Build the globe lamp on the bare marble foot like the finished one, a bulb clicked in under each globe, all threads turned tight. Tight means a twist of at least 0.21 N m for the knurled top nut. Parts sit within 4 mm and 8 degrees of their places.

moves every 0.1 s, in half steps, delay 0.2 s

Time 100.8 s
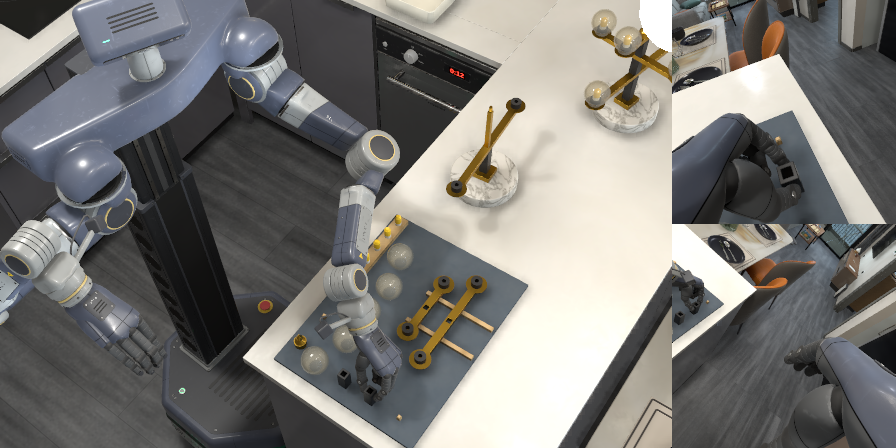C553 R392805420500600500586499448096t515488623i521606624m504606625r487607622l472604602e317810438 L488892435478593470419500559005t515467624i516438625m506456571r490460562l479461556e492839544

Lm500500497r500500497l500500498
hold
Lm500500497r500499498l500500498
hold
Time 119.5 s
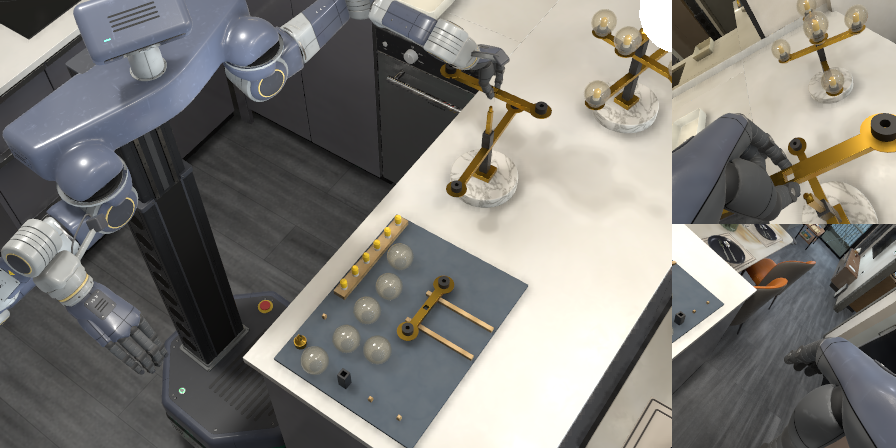C553 R393805420500600500586500448096t515488623i521606624m504606625r487607622l472604602e317810438 L559829579517598489444500417003t515465624i516439625m507455563r490457556l478459551e490795624

hold
hold
L496496501
hold
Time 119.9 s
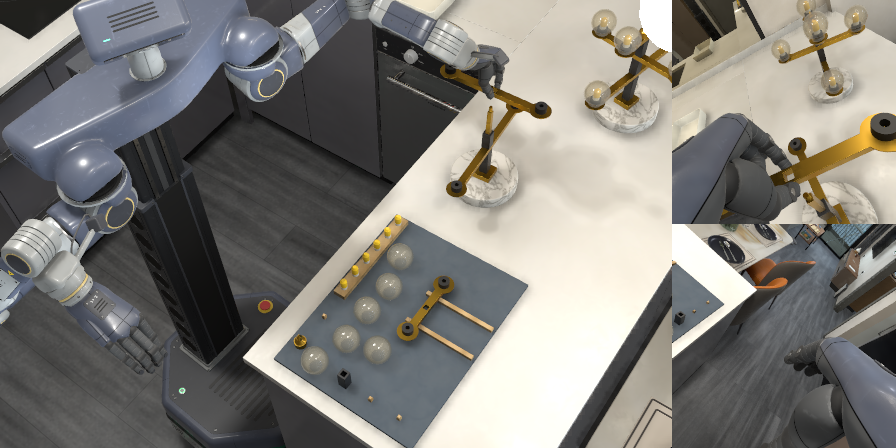C553 R392805420500600500586499448096t515488623i521606624m504606625r487607622l472604602e317810438 L558829579517598489444500417003t515465624i516439625m507455563r490457556l478459551e490795624

Lt506467484i506533483l500499500
hold
hold
L493510490500496497500
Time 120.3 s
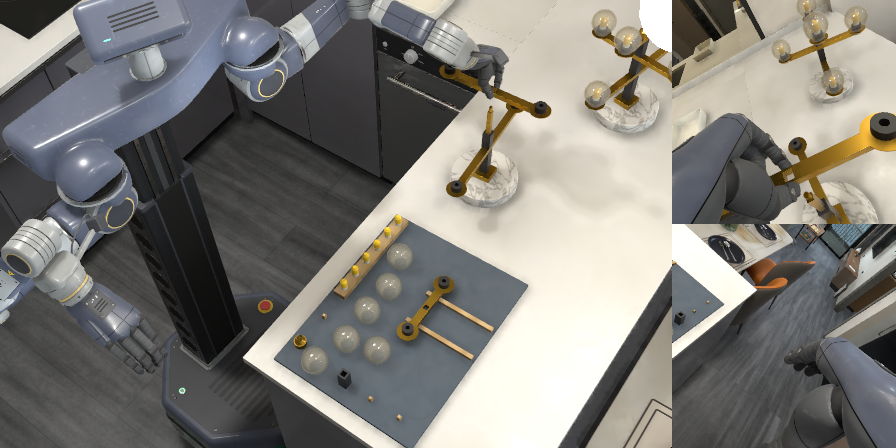C553 R392805420500600500586499448096t515488623i521606624m504606625r487607622l472604602e317810438 L558829579517598489444500417003t516465624i516439625m507455563r490457556l478458551e490795624

L490520480502494496500
L492524483
L494524492500498500500
L494520499
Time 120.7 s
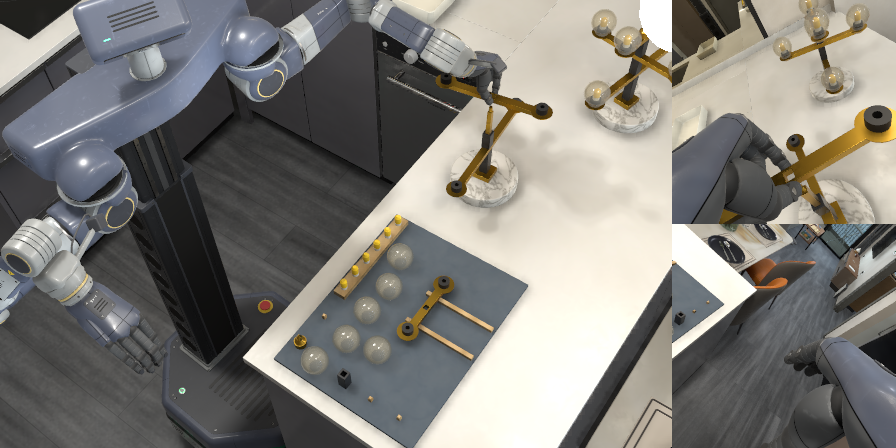C553 R392804420500600500586499448096t515488623i521606624m504606625r487607622l472604602e317810438 L557832576519598490446502416003t517465624i516439625m507455563r490457556l478458551e491796623

L496516501
L497514502
L498514501
L498514501
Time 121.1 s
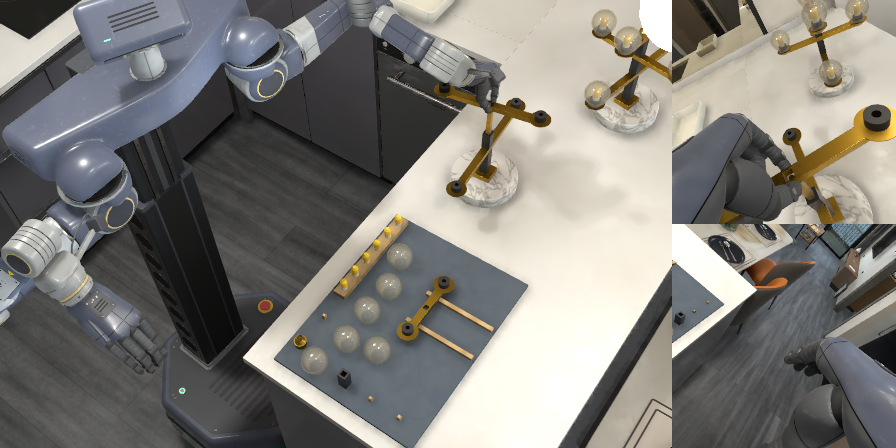C553 R392804420500600500586499448096t515488623i521606624m504606625r487607622l472604602e317810438 L557836575519598490447502415003t517465624i515439625m507455563r490457556l478458551e491799623

L498512501
L498508501
Lt503468484
L498500501
